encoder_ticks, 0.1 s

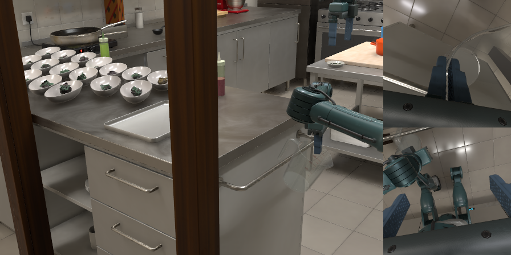R joints 155 9 -137 56 -24 108 -150, 440 -130 1208, 0 0 -100, 0 -100 0, 110. L joints 104 11 -103 89 105 -79 -92, 440 -20 848, -1 -3 -100, -21 98 -3, 5. Torso joints 256. Camera -188 1338 1489, 62 -70 -36, -76 -65 -3
3811,2145,484,2687,1776,3281,340,110,3234,2172,877,3065,3246,1151,999,5,256

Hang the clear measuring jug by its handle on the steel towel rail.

3812,2146,484,2688,1776,3280,341,110,3224,2168,818,3122,3122,1239,1076,0,256
